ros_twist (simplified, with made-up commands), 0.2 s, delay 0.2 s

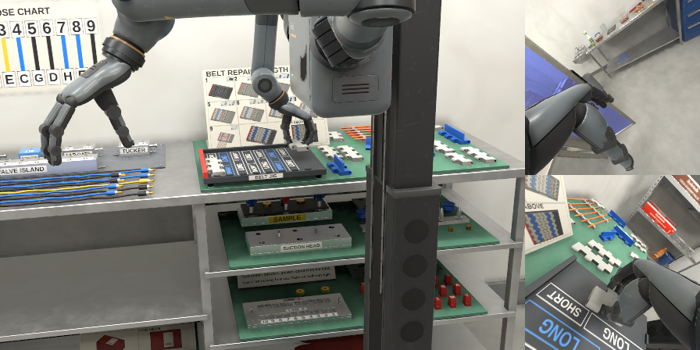R 36 -495 90, 0 -1 -100, -100 -5 0, 32, tips 16 23 123, 26 72 124, 6 72 124, -14 68 121. L 542 404 352, 0 0 -100, -92 -39 0, 96, tips 17 13 122, 29 -106 123, 6 -107 125, -18 -107 121. Base. Camera 412 1363 598, -13 -94 -31, -99 15 -3

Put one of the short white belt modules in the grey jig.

right_twist: {linear: {x: 0.222, y: -0.082, z: 0.002}, angular: {x: 0.01, y: -0.01, z: -0.12}}
right_gripper: {position: 0.017}
right_thumb: {thumb_x: 0.000, thumb_y: 0.000, thumb_z: 0.000}
right_index: {index_x: 0.000, index_y: 0.000, index_z: 0.000}
right_middle: {middle_x: 0.000, middle_y: 0.000, middle_z: 0.000}
right_ring: {ring_x: 0.000, ring_y: 0.000, ring_z: 0.000}
left_twist: {linear: {x: 0.000, y: 0.000, z: 0.000}, angular: {x: 0.00, y: 0.00, z: 0.00}}
left_gripper: {position: 0.096}
left_thumb: {thumb_x: 0.000, thumb_y: 0.000, thumb_z: 0.000}
left_index: {index_x: 0.000, index_y: 0.000, index_z: 0.000}
left_middle: {middle_x: 0.000, middle_y: 0.000, middle_z: 0.000}
left_ring: {ring_x: 0.000, ring_y: 0.000, ring_z: 0.000}
cmd_vel: {linear: {x: 0.000, y: 0.000}, angular: {z: 0.00}}
